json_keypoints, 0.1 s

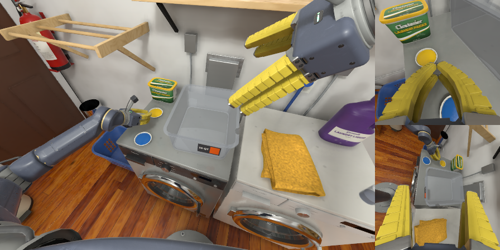R 373 -76 485, 45 52 -72, 89 -24 38, 110. L 643 274 85, 72 -39 -58, -49 -87 -1, 0. Camera 99 8 634, 67 7 -74, 10 -100 0
{"right": {"points": [318.8, -138.1, 571.7, 315.2, -59.7, 460.0, 431.2, -91.5, 509.7]}, "left": {"points": [556.9, 320.9, 154.3, 637.9, 265.0, 84.8, 647.6, 282.5, 85.0]}}

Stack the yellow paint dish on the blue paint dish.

{"right": {"points": [319.0, -138.1, 571.7, 315.4, -59.7, 460.0, 431.4, -91.6, 509.7]}, "left": {"points": [559.1, 321.2, 154.4, 630.2, 247.8, 84.7, 659.4, 300.2, 85.1]}}
